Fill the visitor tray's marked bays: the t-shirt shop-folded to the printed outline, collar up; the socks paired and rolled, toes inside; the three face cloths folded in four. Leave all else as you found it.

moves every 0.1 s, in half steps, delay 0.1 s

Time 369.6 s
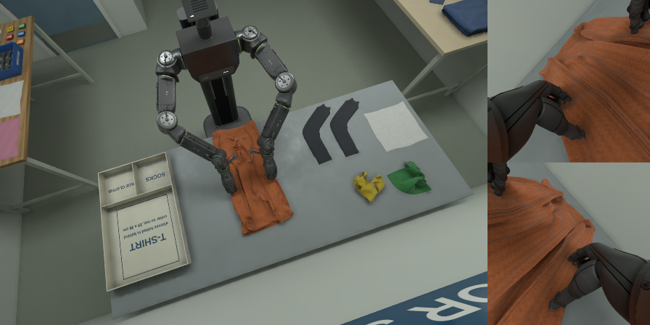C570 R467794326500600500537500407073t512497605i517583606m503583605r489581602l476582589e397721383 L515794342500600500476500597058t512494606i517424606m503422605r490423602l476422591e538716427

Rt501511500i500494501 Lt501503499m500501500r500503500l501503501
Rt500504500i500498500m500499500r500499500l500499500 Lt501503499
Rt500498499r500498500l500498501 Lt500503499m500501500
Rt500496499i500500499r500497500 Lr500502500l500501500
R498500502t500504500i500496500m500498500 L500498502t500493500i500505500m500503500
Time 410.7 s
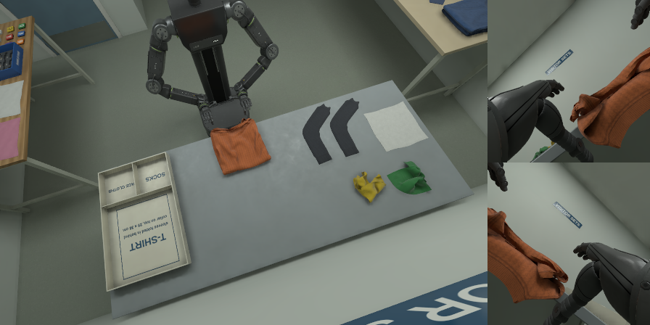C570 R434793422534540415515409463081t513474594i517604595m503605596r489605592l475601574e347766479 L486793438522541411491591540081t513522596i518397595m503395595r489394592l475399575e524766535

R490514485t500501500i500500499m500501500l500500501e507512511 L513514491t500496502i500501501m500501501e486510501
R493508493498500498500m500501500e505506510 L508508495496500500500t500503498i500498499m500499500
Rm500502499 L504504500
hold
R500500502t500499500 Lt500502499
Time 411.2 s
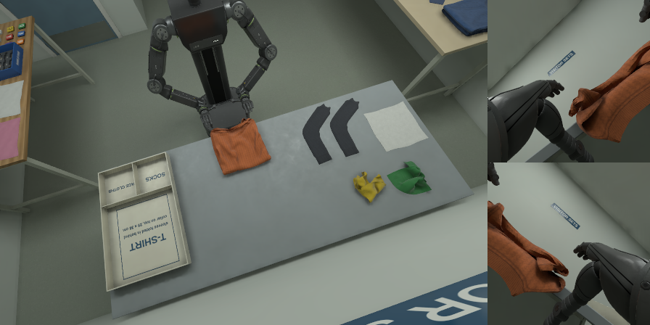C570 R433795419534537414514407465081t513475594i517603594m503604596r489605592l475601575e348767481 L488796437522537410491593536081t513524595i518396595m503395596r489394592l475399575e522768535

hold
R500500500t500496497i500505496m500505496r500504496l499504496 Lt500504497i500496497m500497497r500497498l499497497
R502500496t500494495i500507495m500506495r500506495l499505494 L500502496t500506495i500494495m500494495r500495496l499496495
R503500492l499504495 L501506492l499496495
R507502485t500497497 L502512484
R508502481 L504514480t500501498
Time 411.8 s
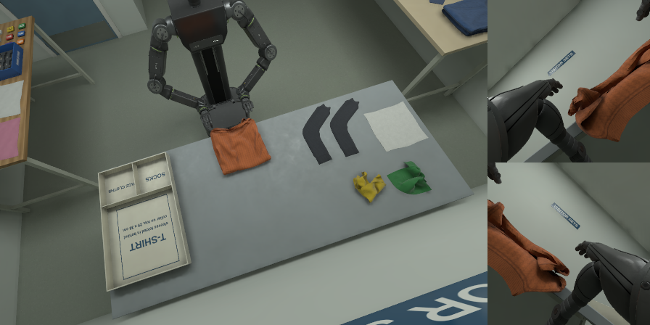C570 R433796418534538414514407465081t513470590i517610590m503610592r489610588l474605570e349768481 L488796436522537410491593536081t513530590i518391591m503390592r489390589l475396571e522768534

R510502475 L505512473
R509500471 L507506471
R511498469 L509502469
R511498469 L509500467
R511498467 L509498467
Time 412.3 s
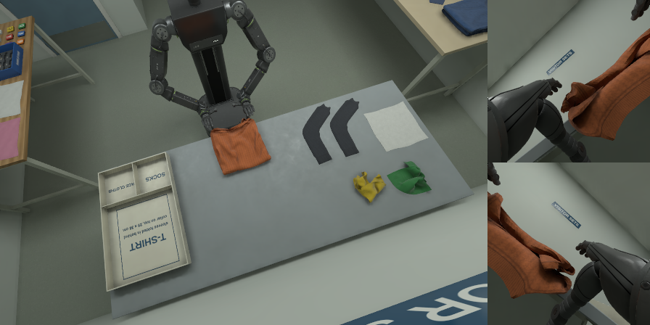C570 R435796412534538414514407465081t513469589i517610589m503610591r489611587l474606569e352768478 L490799430522537410491593536081t513531589i518390590m503389591r489389588l474395570e519769530

R511500467 L511498467
R511498465 L511498467
R513498467 L511498465
R511498467 L511498467
R509498469 L511498469
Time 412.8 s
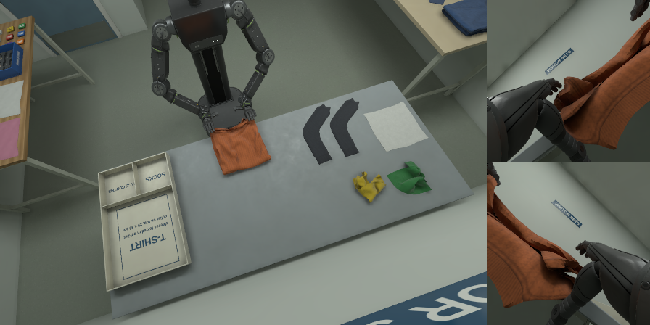C570 R437796405534538414514407465081t513469589i517610589m503610591r489611587l474606569e357768475 L492799423522537410491593536081t513531589i518390590m503389591r489389588l474395570e517768525

R508498475 L510498475
R504498482 L506498481
R503498490 L505498489
R502498496
hold
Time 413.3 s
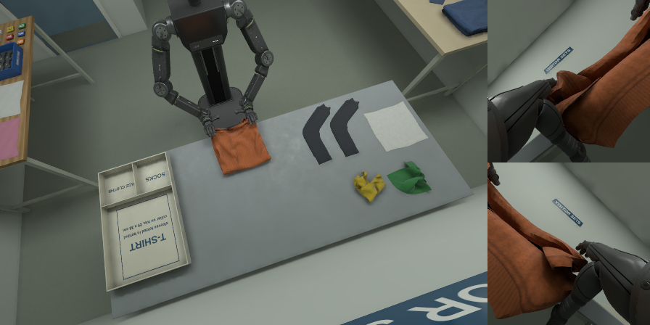C570 R439796399534538414514407465081t513469589i517610589m503610591r489611587l474606569e360767473 L494799417522537410491593536081t513531589i518390590m503389591r489389588l474395570e516768521

hold
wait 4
R498498504t500505505i500494505m500495505r500494505l502495505 L498498504t500495506i500505505m500506505r500506505l502505506
R499498508t500510508i500489509m500489509r500489509l502491510 L497498506t500490509i500511509m500511509r500511509l502510510
R497496510t500511508i500488509m500488509r500488509l502491510 L497496508t500489509i500512509m500512509r500512509l502511510
R497496510t500508506i500487509m500487509r500488508l501492508 L497496510t500491505i500514509m500513508r500513508l501511509
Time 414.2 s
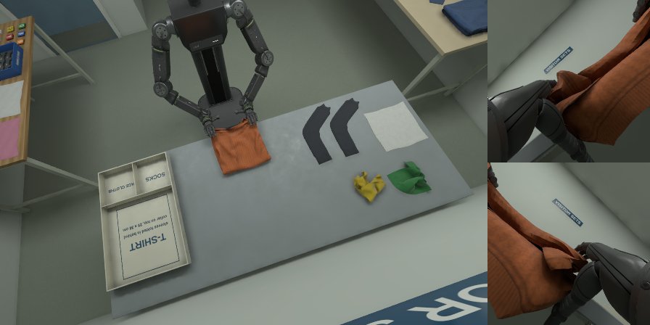C570 R439796399534538414514407465081t513473593i517606594m503606595r489606592l475601574e360767473 L494799417522537410491593536081t513527593i518394594m503394595r489394592l476400576e516768521

R497496508t500505503i500487508m500487507r500487507l501490508 L497494510t500495503i500514508m500513507r500513506l500510507
R499496508t500503502i500487506m500487504r500488505l500490507 L497496510t500496502i500513506m500512505r500512504l500510507
R499496508t500504502i500486504m500487502r500488503l500490506 L497494508t500495502i500513503m500512502r500511502l500509505
R499496508t500506503i500489501m500489500r500490501l500490505 L497494508t500494503i500510501m500511500r500510501
R497496508t500508504i500494500m500494500r500489500l500494503 L497494508t500492504m500511500l500505502
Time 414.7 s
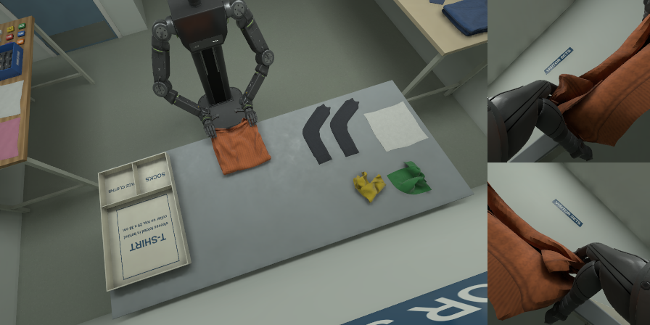C570 R439796401534538414514407465081t513483600i517583605m503584605r489585602l476585587e359767474 L493798418522537410491593536081t513515600i518417605m503415605r489415602l476417588e517768523

R497496508t500510504i500496500m500495500r500495500 L497496508t500492503i500505500m500506500r500506500l500502501
R497496508t500512502i500496500m500495500r500495500l500497501 L497494508t500489502m500504500r500505500l500504502
R497496508t500511501l500497502 L497494506t500490501
Rt500506500m500498500 L499494506
R499496506t500501500 L499494506t500494500
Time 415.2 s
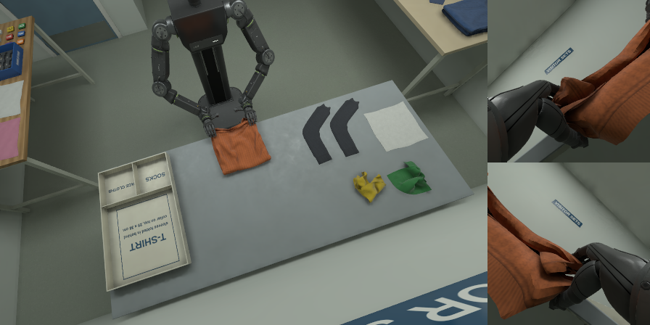C570 R439795402534538414514407465065t513498604i517576605m503576605r489576602l476578590e358767474 L493797420522537410491593536065t513502604i518424605m503424605r489424602l476422591e517768524

R499496506t500508501i500494500m500496500r500494500l501493501 L499494508t500484501i500509500m500505500r500506500l500505501
R499496508t500509501r500492500l501492501 L497492506t501470498i500517499m500510499r500507500l500506501
R499494508t500510501i500494500 L499492506t502472497i500516499m500510499r500507500l500507500
R499494506t500509500i500495500m500496500r500495500l500496500 L498490504t501483497m500508499r500508500l500507500
R499494506t500509500i500494500m500496500r500496500l500497500 L498486504t501487498m500505501r500509500l500508500
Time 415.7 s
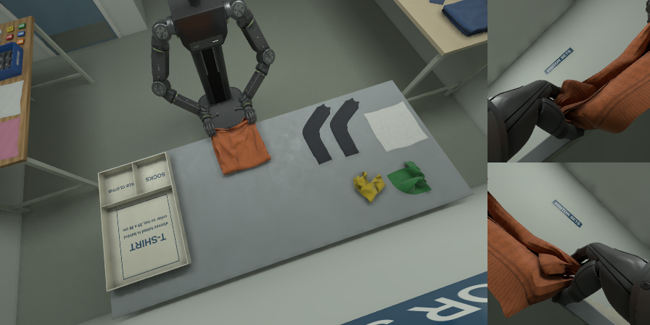C570 R438795403534538414514407465053t513506605i517570605m503572605r489569602l477570592e357767475 L492796421522538410491593537042t513489605i518438605m503432604r489430602l477429592e518768525

R497494506t500509499i500495500m500495500l500497500 L497484506t500490498i500501500r500508500l500507500
R497492506t500506499i500496500m500495500r500495500l500496500 L497484508t500491499i500499500
R496494504i500496500m500494500r500493500l500493500 L499492506t500495499i500501500m500503500r500506500l500506500
Ri500495500m500494500r500492500l500492500 Lm500504500r500505500l500505500
Rr500493500l500493500 Lt500501500m500503500
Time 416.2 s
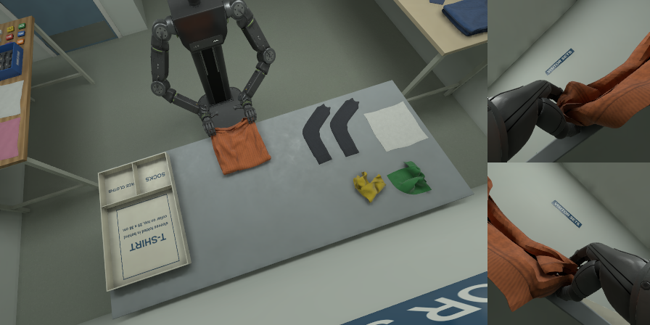C570 R438794404534538414514407465035t513515604i517562605m503564605r490561602l477563592e356767475 L492794422522537410491593536030t513482604i518440605m503438605r489442602l476440592e519767526

Rm500497500r500495500l500495500 Lm500502500r500503500l501503500
Ri500498500m500497500r500496500
Rl500498500 Lr500502500
Rr500498500l500498500 Ll500501500
R500498502t500504500i500497500m500498500l500498500 Lt500497500i500502500m500501500
Rt501519496i500490498m500494499r500499500l500498500 Lt501483497i500509499m500505499
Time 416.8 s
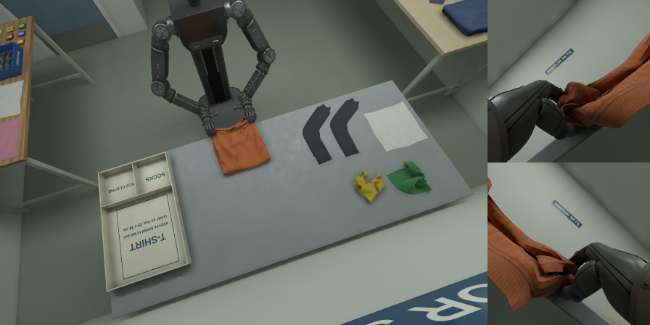C570 R438794404534538414514407465031t513515604i517558605m504559605r490553602l477556592e355767475 L492794422522537410491593536029t513483604i518441605m503441605r489446602l477444592e519767526

R500496502t502526492i500485496m500492498r500498500 L500496502t503468489i499517495m500509497l500501500
Rt502525492i500486496m500491498r500497500l500497500 L500494502t504463482i499521492m501512496r500502500l500502500
R500494498t502520492i500489496m500492498r500496500l500496500 Lt504468482i499518492m501511496r500504500l500504500
Rt502516494i500489496m500494499r500496500l500495500 L500496500t503473484i500519492m500510497r500505500l500505500
Rt502517493i499487496m500494499r500496500l500496500 Lt504473484r500504500
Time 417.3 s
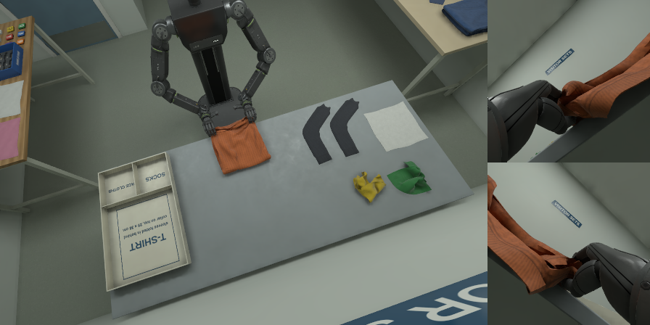C570 R438793404534538414514407465004t513533601i518549604m503549603r490550602l477551592e355767475 L492793422522537410491593536003t514465600i514449603m504450602r489449602l477447592e519767526

R498496504t502519491i499485495m500494498r500496500l500496500 L498494502t504473483i503520492m500509497r500504500l500503500
R500496502t502521490i499483494m500492497r500496500l500497500 L500494502t504471482i500522491m501511497r500504500l500504500
R500496502t503523488i499482493m501491497r500496500l500496500 Lt503471481i499523490m501511496r500504500
R500496502t503525487i498481492 L500496502t503470481i499524490m501511496r500504500l500503500
R500496502t503527486i495481492m501490497r500497500l500497500 Lt504469480i499525489m501512495l500503500
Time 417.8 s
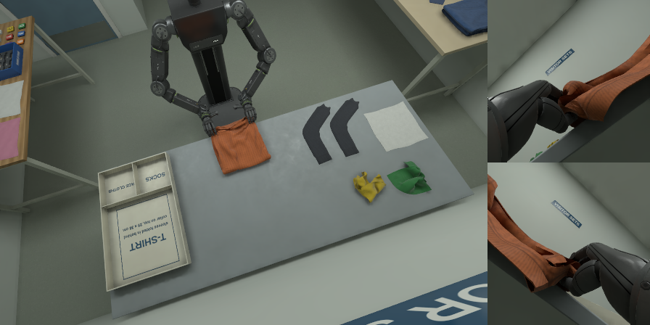C570 R438793404534538414514407465003t514532602i522547605m503548604r489544603l477546592e355767475 L492793422522537410491593536002t515465601i517450605m503452604r489454602l477453592e520767527

Rt503529484i494481491m500489495r500497500l500498500 Lr500503500
Rt504530483i496478490m500488495l500498500 Lt503467479i498525488m501513495l500503500
Rt504531482r500497500l500498500 Lt503466478m501513494r500503500
Rt505532481i497476489m501488495 Li498526487l500502500
Rt505534479i497475488m501487494l501498500 Lt504465477m502513494r500503499l500502500
Rt506535478i497475487r500498499l501498500 Li498527487
Rt506537477i498473486m502486493
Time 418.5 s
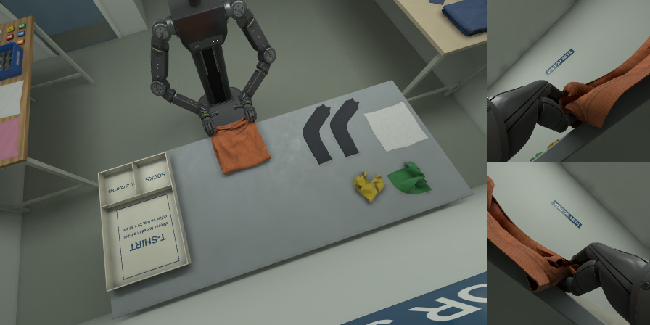C570 R438792404534538414514407465002t513532603i518547606m502545605r489540603l476542592e355767475 L492792422522537410491593536001t516466602i518451606m503454605r489459603l476457592e520767527

Rt507538475 Lt503464476i498527486m500514493
Ri497473486m503486493 Li498527486l501501500
Rt506539475 Lr501501500
Ri497473485m500485492 Li498528486r501502500
Ri497472485 Ll500501500
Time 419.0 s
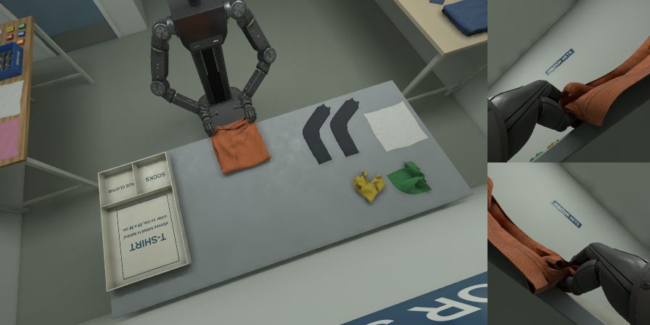C570 R438792404534538414514407465002t513531603i518546606m503545606r489539602l477540592e355767475 L492792422522537410491593536001t516467603i518451606m503455606r489460602l477459592e520767527

R498494502t506540474 L500494500502500500500t504463475
R498486500502500502500m502484492 L500486500504500500500i498528485m502514493
R500476498504500504500 L500476498506500501500t504462475
R502468498508500503500e485488489 L500468498508500501500
R502462496510500503500i497471484e481484488 L502462498510500503500i498529485m502514492
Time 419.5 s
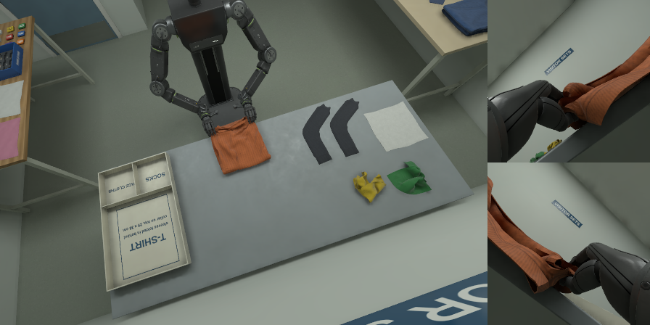C570 R438791404534539414515408464002t513531604i518546606m503545606r489538602l477540592e354766475 L492791422522539411491592538001t516467603i518452606m503455606r490461602l477460592e521767527

R499456494513500505500 L504456496512500503500
R501454494513500505500 L503452494512500503500t504461474m502515492e524480496
R501452494513500505500t507541473 L503452492512500503500i498529485
R503452492511500505500m501484491 L503452492512500503500
R503452490511500505500 L505454489512500503500i498530485
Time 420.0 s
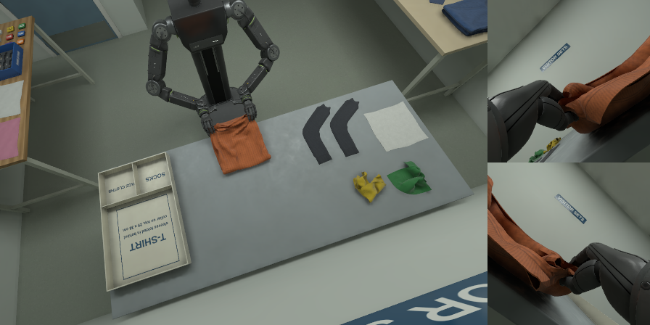C570 R438782403533548418517412456002t513531604i518545606m503545606r489538602l477540592e350763472 L493782420521548415489588546001t516467604i517452607m503455606r490461602l477460592e525763527

R503454488511500505500 L505452489512500503500
R503454488513500505500 L505454487512500503500t504460473
R505454485513500505500 L505454487512500503500
R505454485513500505500 L505454485512500503500
R504454483513500505500e501472470 L506454483512500503500
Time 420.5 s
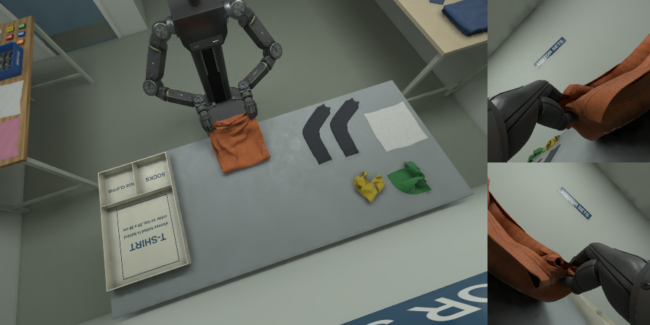C570 R439772400530556423521417448002t513531604i518545606m504545606r489538602l477540592e349759469 L494772418520556420487583555001t515468604i518452607m503455606r490461602l477460592e529760525

R504456482513500505500e501470468 L506454481512500503500
R506458481511500505500 L506456481510500503500
R506460481511500505500 L506462483510500503500
R504464483508500503500 L507466485510500503500e512474475
R503470488508500503500 L505472487508500503500
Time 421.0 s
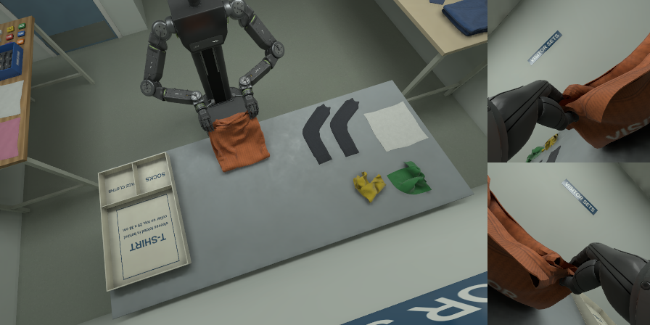C570 R440764396528564428524423441002t513531604i518545606m504544606r489538602l477540592e349754462 L495764413519564425485577562001t515468604i518452607m503456606r490461602l477460592e531755520

R501482494 L501480492
R500490498
hold
hold
R500498502
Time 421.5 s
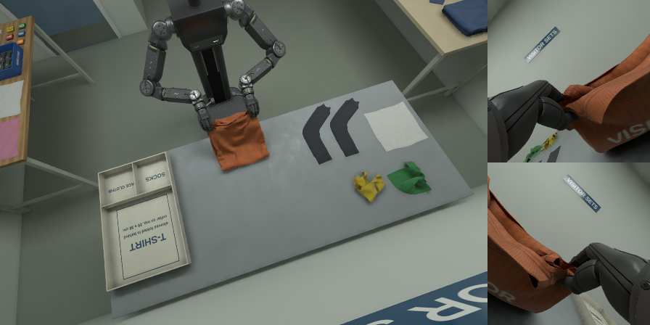C570 R441760394527567431525425438002t513531604i518545606m504544606r489538602l477540592e350751460 L496760411518567428484575565001t515468604i518453607m503456606r490461602l477460592e533752517

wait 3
R498496502 L500494504
R498488502e500486498 L500488504e500488498
R498476502e500474498 L500476502e500476498
R500464502e500462498 L500466502e500464498
R500454502e500456500 L498454502e500456498
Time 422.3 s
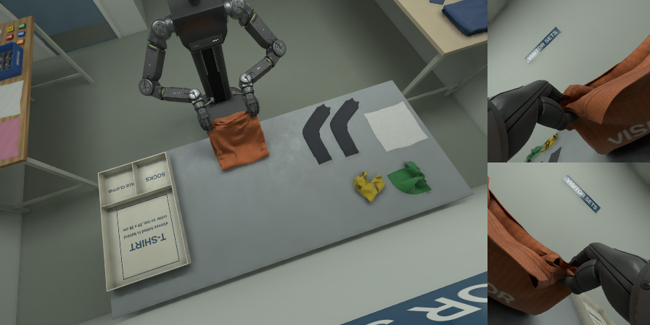C570 R441757394527567431525425438002t513531604i518545606m504544606r489538602l477540592e350750460 L496758411518567428484575565001t515468604i518453607m503456606r490461602l477460592e533750517

R500444502e500450498 L498444502e500450498
R498436502e500446498 L500436502e502446496
R498440502e500446498 L500440502e500446498
R498442502e500446498 L500442502e500446498
R500446502e502446500 L500446502e500448498
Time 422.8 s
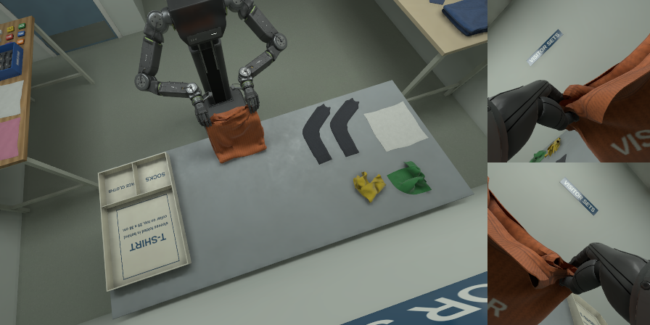C570 R441745394527567431525425438002t513531604i518545606m504544606r489538602l477540592e350739459 L496745411518567428484575565001t515468604i518453607m503456606r490461602l477460592e533739517

R500446502e502448500 L500446502e500448498
R500446502e502448500 L500446504e500448498
R500448504e500448500 L500448504e500448498
R498446504e500448500 L498446502e500448498
R498448502e500448500 L498448502e498450498
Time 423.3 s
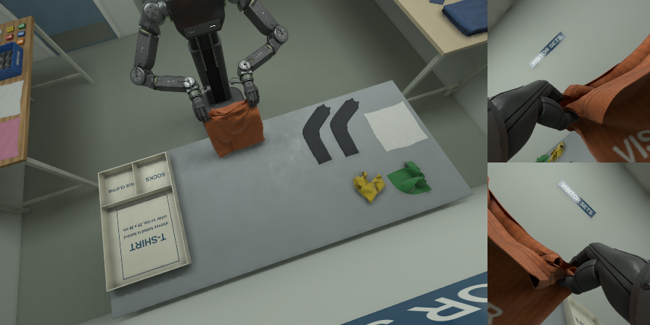C570 R441734394527567431525426438002t513531604i518545606m504544606r489538602l477540592e350727459 L496734412518567428484575565001t515468604i518453607m503456606r490461602l477460592e533728517

R498448502e500448500 L498446502e498450498
R500446502e502448500 L500446502e500448498
R500444502e502448500 L500446502e500448498
R500446502e502448500 L500446502e500448498
R498448502e500448500 L500448504e500448498
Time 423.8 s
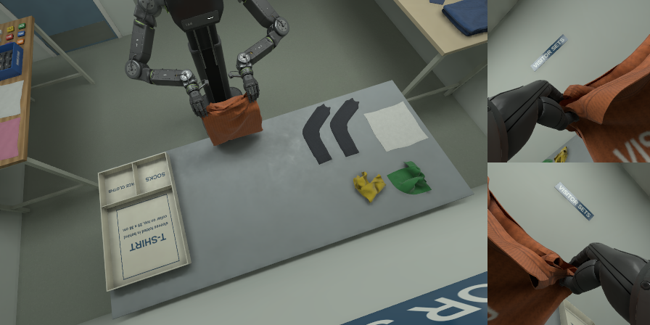C570 R441722394527567431525425438002t513531604i518545606m504544606r489538602l477540592e350716459 L496722411518567428484575565001t515468604i518453607m503456606r490461602l477460592e533716517

R498450504e500448500 L498448504e500450498
R498448504e500450500 L498448504e500450498
R500448502e502450500 L498450502e498452498
R500448502e502448500 L500448502e498450498
R500448502e502448500 L500448502e498448498
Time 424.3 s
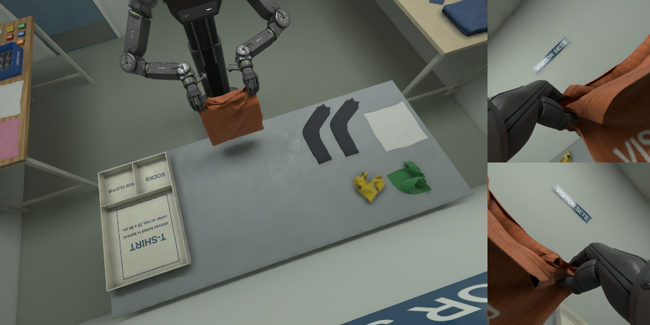C570 R441711394527567431525426438002t513531604i518545606m504544606r489538602l477540592e350705459 L496711412518567428484575565001t515468604i518453607m503456606r490461602l477460592e533705517

R498452502e500448500 L500450502e498448500
R498460502e500454502 L500460502e498452500
R498472502e500466502 L498472504e498466500
Le498482500
R500492502
